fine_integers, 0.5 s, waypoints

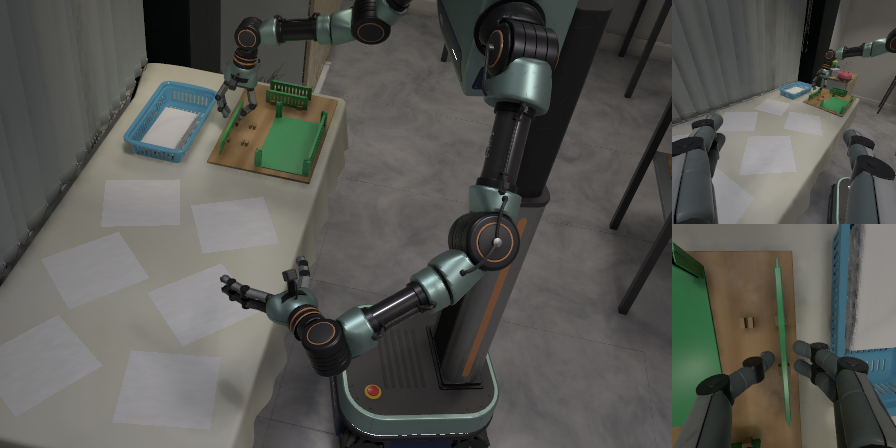R 548 -397 827, 16 10 -98, 95 -29 13, 19, tips 0 -19 145, 12 18 147, -12 18 146. L 490 381 1027, 38 -89 -23, -92 -40 1, 126, tips 0 75 145, 12 -74 147, -12 -74 147. Base. Camera 559 1332 2064, -14 -72 -68, -99 9 11
54792,-39728,82657,24958,18551,3022,1949,0,-1859,14536,1152,1773,14679,-1151,1828,14645,49011,38113,102699,17101,-11169,13412,12610,0,7516,14544,1152,-7409,14653,-1151,-7409,14653,0,0,0

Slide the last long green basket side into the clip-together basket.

54935,-39747,79575,24962,18547,3022,1021,0,-1359,14536,1151,1108,14687,-1151,1328,14645,49035,38093,102696,17099,-11177,13421,12610,0,7515,14544,1151,-7411,14652,-1151,-7411,14652,-3,-8,1
